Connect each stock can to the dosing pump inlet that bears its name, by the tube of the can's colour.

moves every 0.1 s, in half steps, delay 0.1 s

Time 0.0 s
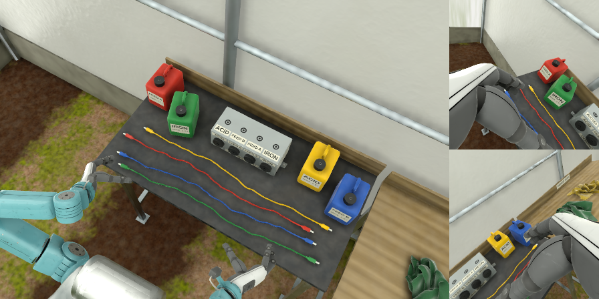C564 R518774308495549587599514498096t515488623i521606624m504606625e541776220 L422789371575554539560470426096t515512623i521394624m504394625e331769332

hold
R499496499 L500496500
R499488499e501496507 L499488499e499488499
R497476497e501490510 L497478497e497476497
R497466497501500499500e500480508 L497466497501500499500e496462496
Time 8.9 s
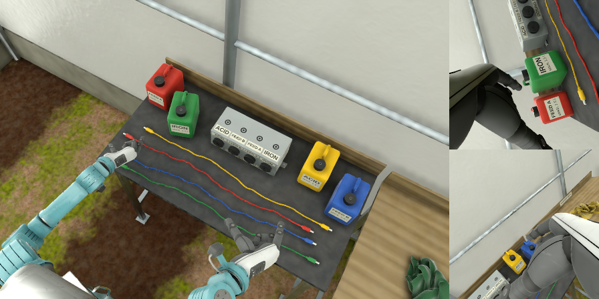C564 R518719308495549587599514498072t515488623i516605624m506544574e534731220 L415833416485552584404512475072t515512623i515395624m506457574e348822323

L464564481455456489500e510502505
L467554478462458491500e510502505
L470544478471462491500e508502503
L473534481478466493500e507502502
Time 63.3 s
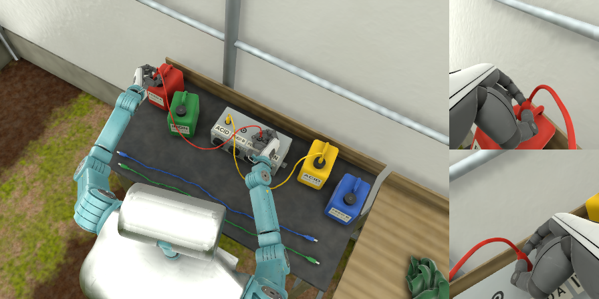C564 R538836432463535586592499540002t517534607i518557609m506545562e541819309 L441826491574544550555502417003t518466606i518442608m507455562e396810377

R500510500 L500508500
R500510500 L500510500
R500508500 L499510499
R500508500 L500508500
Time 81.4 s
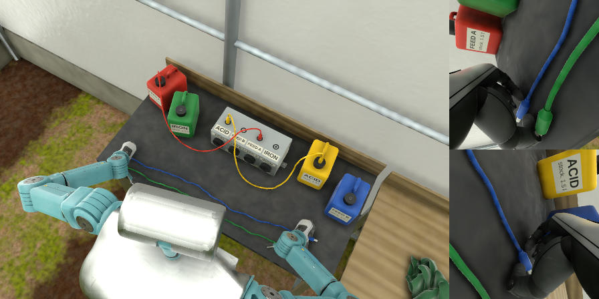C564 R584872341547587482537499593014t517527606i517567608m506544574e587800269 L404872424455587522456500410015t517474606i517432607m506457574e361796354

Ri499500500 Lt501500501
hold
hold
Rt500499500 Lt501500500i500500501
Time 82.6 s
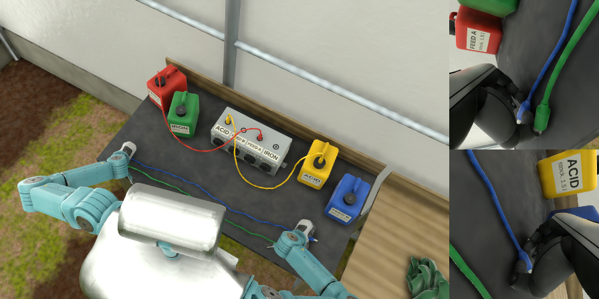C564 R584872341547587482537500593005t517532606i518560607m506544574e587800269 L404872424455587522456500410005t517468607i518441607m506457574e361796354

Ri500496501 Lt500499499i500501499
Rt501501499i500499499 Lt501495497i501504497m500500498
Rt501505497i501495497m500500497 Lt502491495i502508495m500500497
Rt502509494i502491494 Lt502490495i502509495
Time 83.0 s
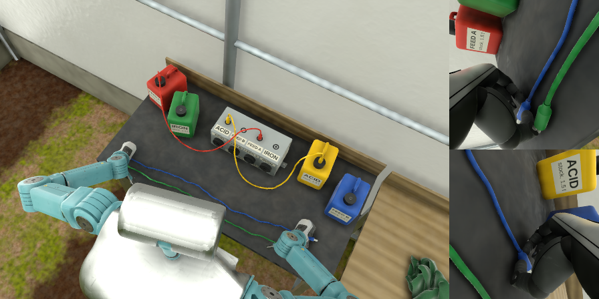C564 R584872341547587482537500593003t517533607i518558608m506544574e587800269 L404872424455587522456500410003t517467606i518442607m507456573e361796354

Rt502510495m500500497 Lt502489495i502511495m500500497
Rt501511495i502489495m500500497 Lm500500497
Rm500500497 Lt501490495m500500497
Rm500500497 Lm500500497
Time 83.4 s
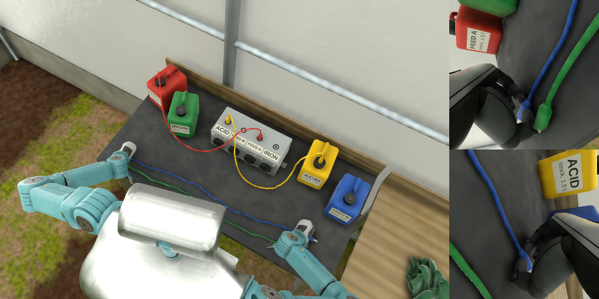C564 R584872341547587482536500593002t518534606i518558607m507544570e587800269 L404872424455587522456500410002t518466606i519442607m507456569e361796354

Rm500500497
Lm500500497
Ri502489494m500500497
R500498500 L500498500m500500497
R500488500m500500497 L500486500
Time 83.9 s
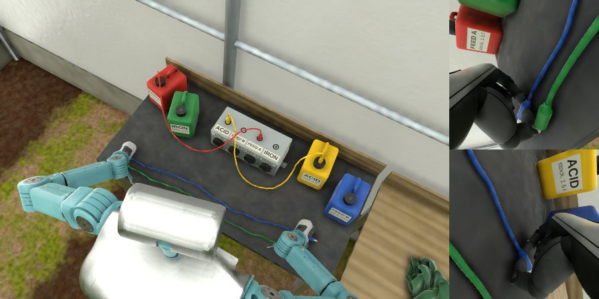C564 R584872341547587482536500593002t518534606i518558607m507544566e587800269 L404872424455587522456500410002t518466606i519442607m507456566e361796354

R501472501503502503500t501509496i502491495m500501498 L507470502500498497500t501492496i501509495m500499498
R504458504507504507500t500505498i501494497m500501498 L520454504502496490500t501495498i501506497m500499498
R507450507512506513500t500504498i501495497 L535444509502492485500t500496498i500505497
R508442512516508518500e521464481 L553438514503490479500
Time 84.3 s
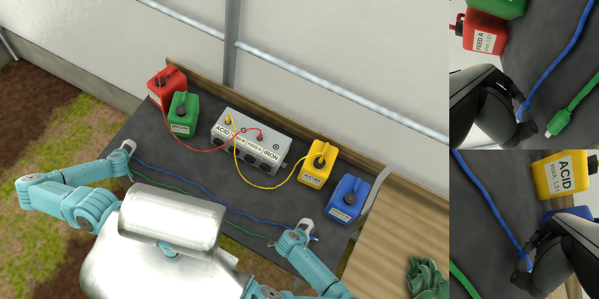C564 R584867341544588483538499593002t518534606i518558608m507545563e588797267 L406867424457588522458502409002t518466606i518443608m507456563e360793355

R509436516520510520500e522460480 L568436520503488473500i501505497
R510434518523510523500 L581436522505484469500
R510436518523510525500 L587438522505482466500
R510440518523512525500 L588440521506484465500e543544518
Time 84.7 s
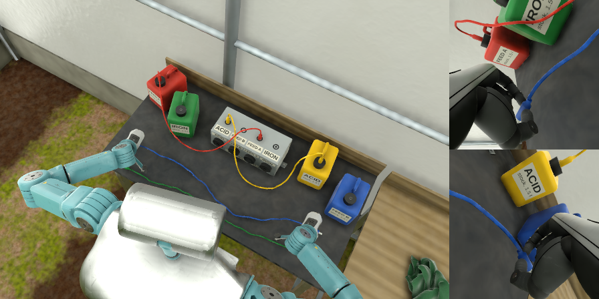C564 R585854344530595494544492589003t518534606i518558608m507545563e592790263 L420854428472594520467511406003t518466606i519442608m507455562e363796358

R512442519521512524500 L585444518506484465500t501495498i501507497
R510444518523510523500 L583448515506484465500t501497498i501506497
R510444518524510524500 L581450513505482463500t501495498
R509446516523512525500 L580452509506482465500t501496498
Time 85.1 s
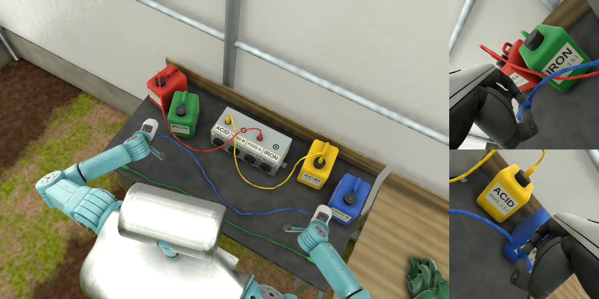C564 R586842349513599508553486584003t518534606i518558608m507545563e595783257 L439842431494597522483521404003t518466606i519442608m507455562e373806361

R510448518523512525500 L579454507506484465500
R510450518524510524500 L579456505506484465500
R512450516524510524500 L579456502505484463500t500497498
R512450513523510525500 L579458499505482466500e575530506
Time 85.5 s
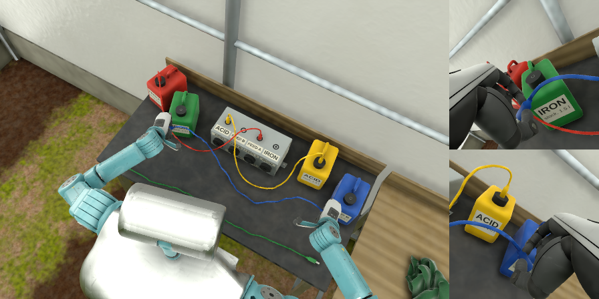C564 R588831353497597525562483576003t518534606i518558608m507545563e596778253 L456832433516595526501526404003t518466606i519442608m507455562e387816363

R513452515523512525500 L579458499506482465500e576526504
R515452516524512524500 L579458499506484465500
R516452515524510524500 L579460499505484463500t500496498
R519452512524510524500 L581460501505484463500t500497499
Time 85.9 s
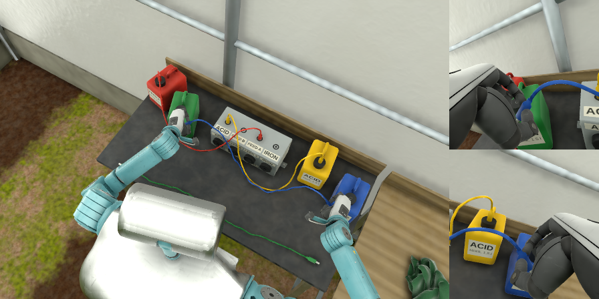C564 R590820357483589541572482568002t518534606i518558608m507545563e596774249 L474822433536587533520527406003t518466606i519442608m507455562e403822364

R523454511523512525500 L582458499506482465500t500496498
R529456512523512525500 L584458498506482465500e585504499
R535460509524510524500 L587460498506482465500e568490517
R544466504523510523500 L591462500506484465500e556478533
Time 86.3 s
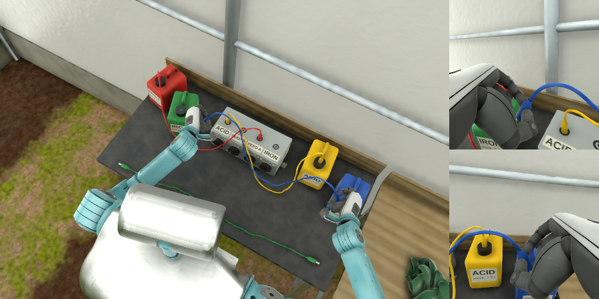C564 R594810360472577557580485559002t517534606i518558608m507545563e596770246 L492813433553574541538522410003t517466606i519442608m507455562e422825363

R552480504523512523500 L593476503506484465500e552470537
R556502506523512525500 L599498509505484463500e552470534
R552526513523512525500 L590532514503484465500e543476524
R543546518524512524500 L570570518505484466500e534494496
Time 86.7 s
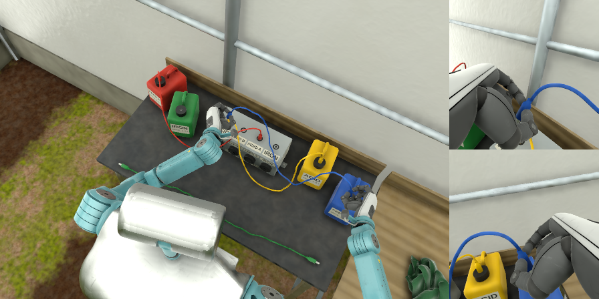C564 R604805362465561572586490550002t517534606i518558608m507545563e595769243 L512808434564558551554514417003t517466606i519442608m507455562e434819369

R530558522523510523500 L546592521505486469500t501495498i501507496e526508475
R520564520521510521500t500504498i501494496 L524598518504488472500t501494497i501508495e519514470
R515560516515508516500i501494497 L512586516503490479500t501492496i501509494e513512478
R510554515508506509500t500503499 L505570512502494487500t501490495i502511495e509506486
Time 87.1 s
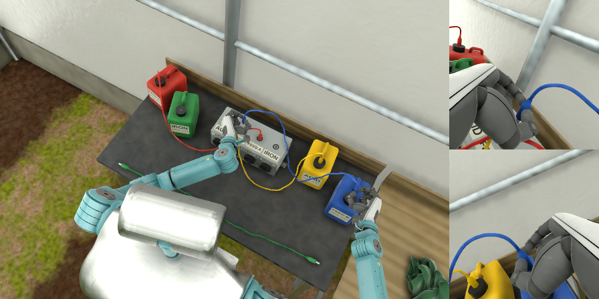C564 R611815366462542583590497543002t517534606i518558608m507545563e593782247 L524823438569541559564503423003t518466606i519442608m507455562e440819367

R506534513t500504498 L504546507500498494500t501493497i502507497
R502518506t500503499 L501522504t500495498i501506498
R501504501500500500500 Lt501493497i501507496
L499502501t501492497i501508496
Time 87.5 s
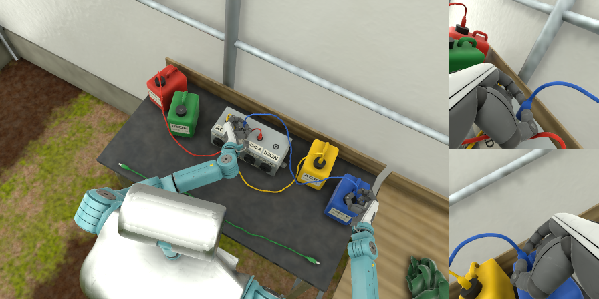C564 R613823368463537585592500540003t517534606i518558608m507545563e590791250 L525833440570537562566500425002t518466606i519443608m507455562e441820365

Lt501491496i501510495
Lt501490495i502511494
Lt501488494i502512493
hold
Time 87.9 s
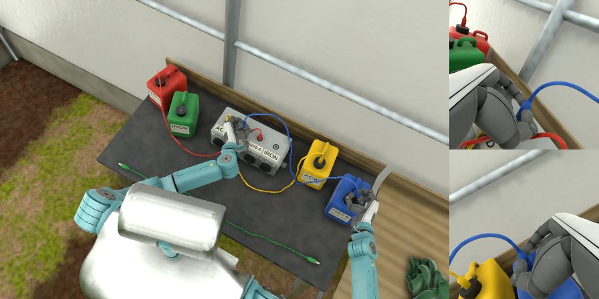C564 R613823368462537585591500540003t517534606i518558608m507545563e590791250 L525833440570537562566500425002t517466606i518443608m507455562e441820365

hold
hold
hold
hold
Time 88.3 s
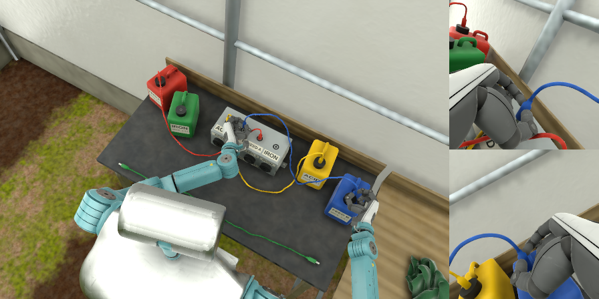C564 R613823368463537585591500540003t517534606i518558608m507545563e590791250 L525833440570537562566500425002t517466606i518443608m507455562e441820365

R501506501499500499500 L501506501499500501500
R501510501496500498500 L501512501
R501512501496502498500 L501516501
R503512500 L500516503
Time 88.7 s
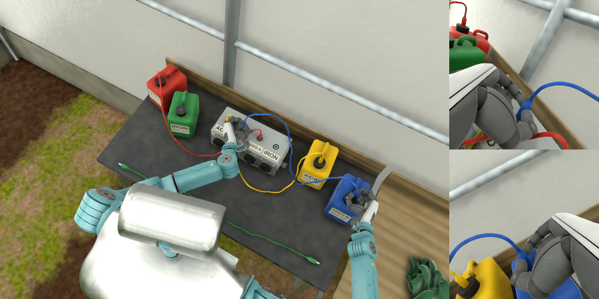C564 R613824368463539584592500540003t517534606i518558608m507545563e590790250 L525835440569538561566500425002t517466606i519443608m507455562e442820365

R500512500499500499500 L499514501
R500510500 L500512500
R499510501 L500514500
R500510500 L499514501
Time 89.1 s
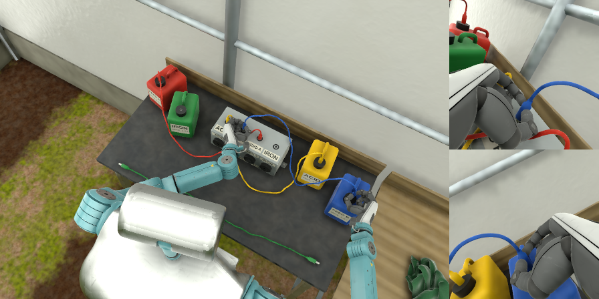C564 R613827368464540584592499540003t517534606i518558608m507545563e590792251 L525837440569538561566500425002t517466606i519443608m507455562e442820364

R501508501 L499514501
R501508501 L499512501
R500508500 L500510500
Rt500504498i501494496
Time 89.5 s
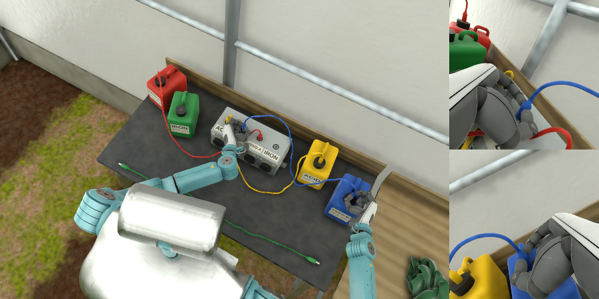C564 R613828368464540584592499540003t517533606i518558608m507545563e589793251 L525838440569538561566501425002t517466606i519443608m507455562e442820364

Rt500506498i502493496
Rt500507497i502492495
Rt500508496i502491494
R500506503t501515492i502485490m500500501 L500510500t503481489i504518488m500500501
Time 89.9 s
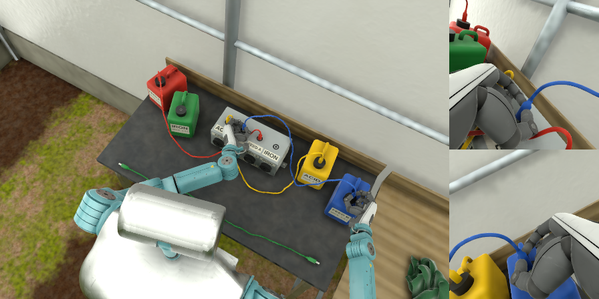C564 R613828368464540584592499540002t517534606i519557607m507545563e589793251 L525838440569538561566501425002t517466606i519443608m507455562e442820364

R500512503t503524485i505478482 L500516500499500501500t504472481i506525479
R499516501499500499500t503527482i505475479 L500520500t504472480i506526478
R500520500 L500524500
R501522501497500497500t504528481m500500499 L500526500499500501500
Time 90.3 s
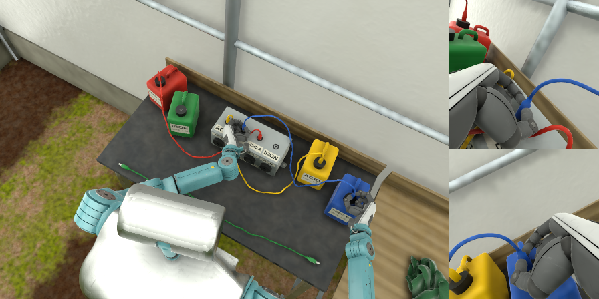C564 R613829369464540584592498540002t517534606i519557607m507545564e589794252 L525839440569538562566501425001t519465606i519443608m507455563e443820364

R500526500 L500526500i506527478
R500528500 L500530500497500503500
R500530500t503526482i506474478 L500534500
R501534499 L499536499
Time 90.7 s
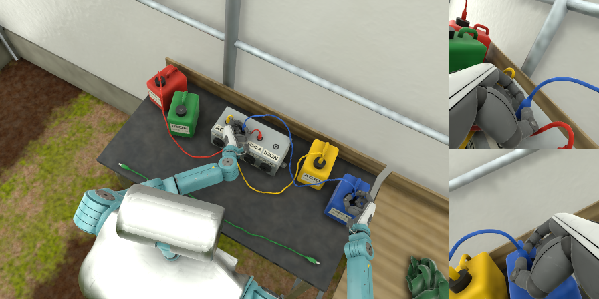C564 R613831369464540584591497540001t519536605i519558607m507545563e588795252 L525840441569538562566502425000t520464605i519442608m507455563e444820364

R501534499497502500500 L499540499
R501534499494502500500t503526481i506474480 L499540499
R501534499 L500538500
hold
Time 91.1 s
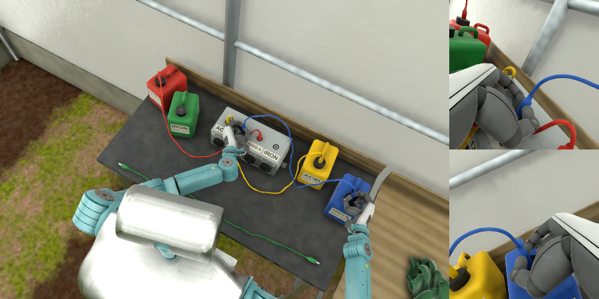C564 R613832369465541584592496540000t520536604i519558607m507545563e587797253 L525841440569538562566502425000t522463605i519442608m507455563e444820364

Rt501525483
hold
Rt500519488i504479486 L499534499t501475483
R503522500t500507497i501492496 L499526501t499481489i504521485m500500502
R501514501t500499500i500499500 L499516501t497495499i501506495m500501507
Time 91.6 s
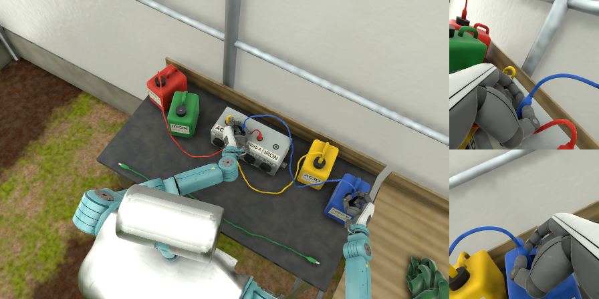C564 R613832369465541584592496540000t521537604i519558608m507545563e587797253 L525842440569538562566502425000t522463604i519442608m507455563e444820364

R500506503t500499500i500501500 L500506500t496506502i499494499m500501509
R498498504t499498500i500501500 L500500503t495508503i498493499m500500507
R500496503t499497501i500502499 L500500503t495508503i498493500m500500507
Rt499494502i499506499m500499502 Lt495506501i498494500
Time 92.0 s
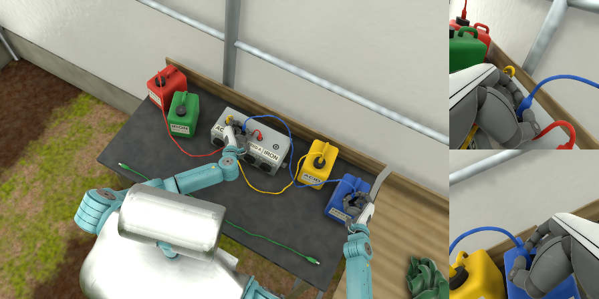C564 R613832369465542584592497540003t521534604i518560608m507545563e588796252 L525841440569540561566501425007t519469607i518437607m507456572e443820363

R499498501t498490502i499509499m500499506 Lm500500502
Rt497492502i499506500m500498507 L499502501
Rt497497500m500499507 L497498500503500497500
Rm500500506 L496492501506500492500t499500499
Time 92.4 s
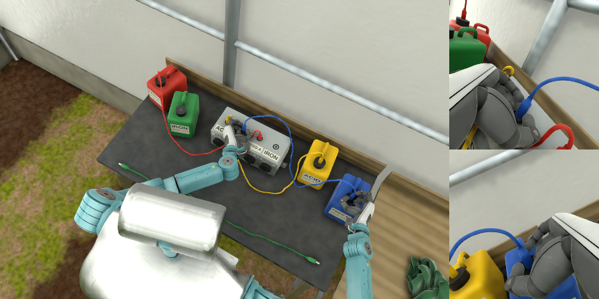C564 R613832369465542584592497540015t519525606i517568607m507543569e588795252 L525841441569539561566501425013t516473607i517434607m507456575e443820363

Rt499501500 L496488501509500489500i499499501
L496486501509500489500t500500499i499500501
Rm500500501 L497486500508500488500t500499500
L499486499506500489500t501499500i500501500
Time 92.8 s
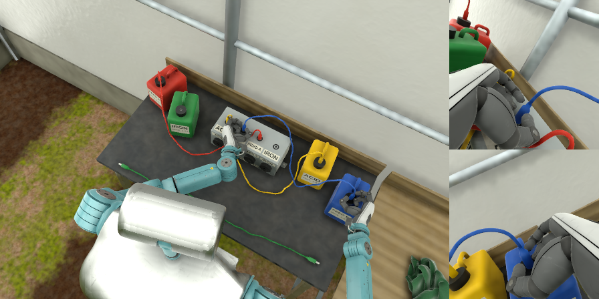C564 R613832369465542584592497540015t517526606i517568607m507543573e588795252 L525838441571531563566500425012t516472606i517434608m507456575e442821363

L500492500505500493500
hold
Lt501500500
Lm499500499
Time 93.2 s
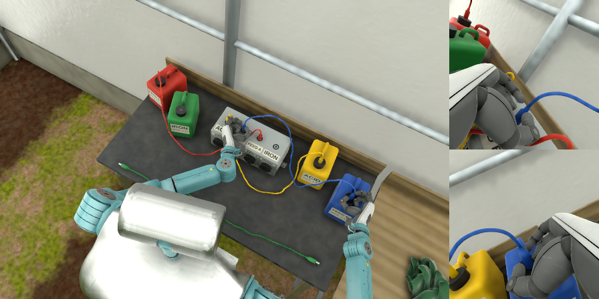C564 R613832369465542584592497540014t517526607i517568607m507543574e588795252 L525836440572526564566499425010t517471606i517435608m506456574e441821363

Lt502500501i500501500
Lt501496501i501505500
L501500501
Lt500496500i501505500
L503500500i500505500
Lt500498500i500505500
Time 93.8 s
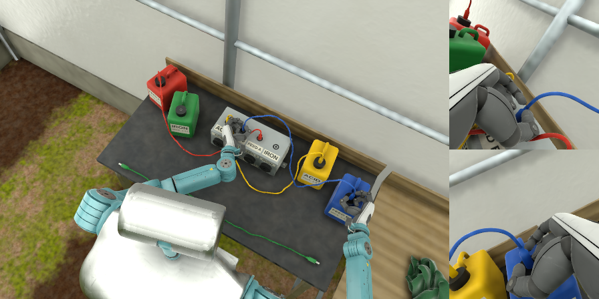C564 R613832369465542584592497540014t517526607i517568607m507543574e588795252 L525836441572526564566499425004t518467607i518440608m506457574e441821363

Li500505500
Lt500498500i501505500
Lt500497500i501506500
Lt500502499i500501499
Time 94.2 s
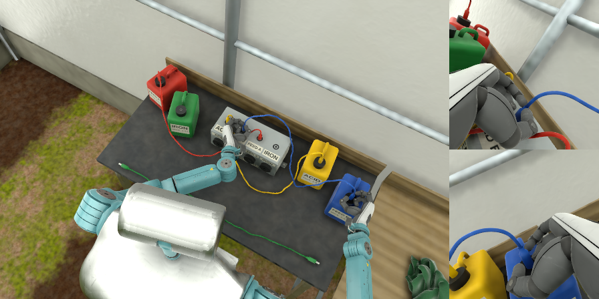C564 R613832369465542584592497540014t517526607i517568607m507543574e588795252 L525836441572526564566499425000t518465607i519445609m506457573e442821363

Lt501496498i501505497
Lt501491495i502509494m501500497
Lt501487494i502512493
Lt501490495i501510494
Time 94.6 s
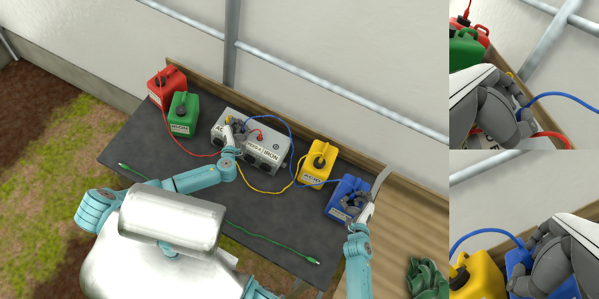C564 R613832369465542584592497540014t517526607i517568607m507543574e588795252 L525836441572526564566499425000t518464606i521447608m506457572e442821363

Lm500500497
Lm500500497
Lt501490494m500500497
Lt501489494i501510494m500500497
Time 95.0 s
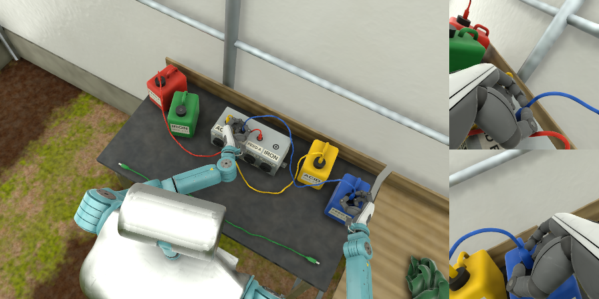C564 R613832369465542584592497540014t517526607i517568607m507543574e588795252 L525836441573526564566499425000t518464606i520447608m507457568e442821363

hold
Lm500500497
L499504501499500501500t502481489i503517488m500499498
L497510500497500503500t504473480i506524479m500499498
L496516498t504472479i506525478e497500505
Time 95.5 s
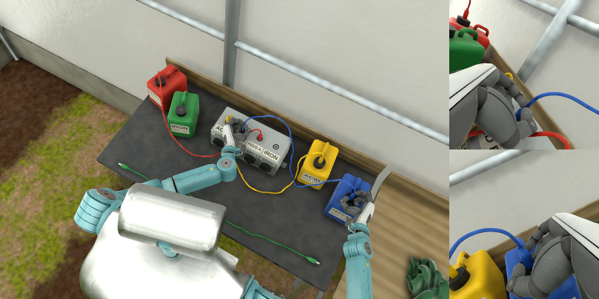C564 R613832369465542584592497540014t517526607i517568607m507543574e588795252 L525836441572526564566499425000t518463606i519447608m507456565e442821363

L495522497497500505500m500499499
L493528498495500507500m500499499
L493532498494500505500
L493538498494498505500
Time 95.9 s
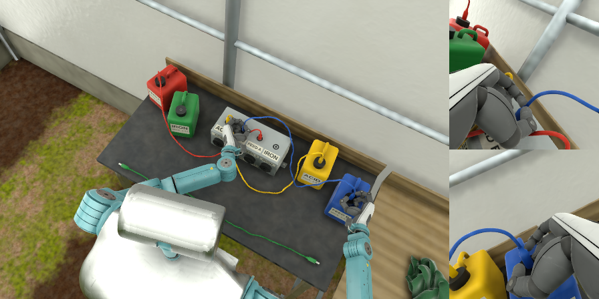C564 R613832369465542584592497540014t517526607i517568607m507543574e588796252 L525836441572528563566500425000t518462606i519448608m507455563e441821364

L492542497
L495536497
L492536497
hold
hold
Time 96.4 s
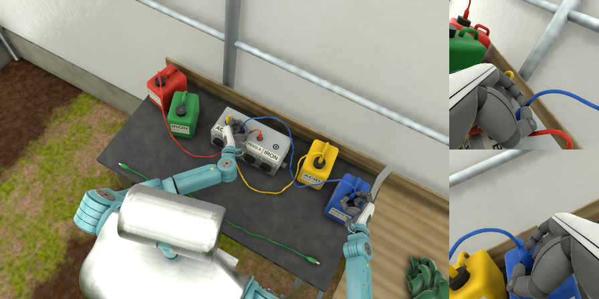C564 R613832369465542584592497540014t517526607i517568607m507543574e588796252 L525837441572529563566500425000t518462605i519447608m507455563e442821364

L494526500t503476483i505522481m500501500
L499518501t501488493i502509491m500501504
L499508501t499504500i499492499m500500506
L499502501t499511502i498485500m500502508
L497500503t499513503i498484501m500501508
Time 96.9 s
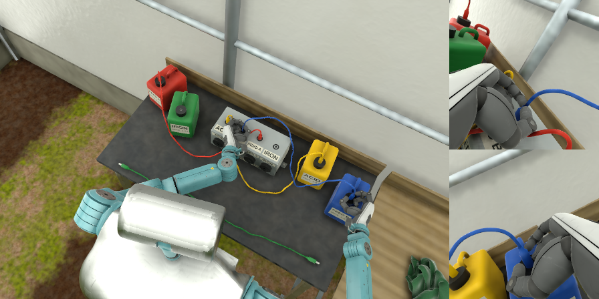C564 R613832369465542584592497540014t517526607i517568607m507543574e588796252 L525838441571531563566500425000t518463605i519446607m507456566e442821364

Lt499513503i498486501m500501504
Lt499509500i498490500m500500503
L499498501i498493500
L499498501
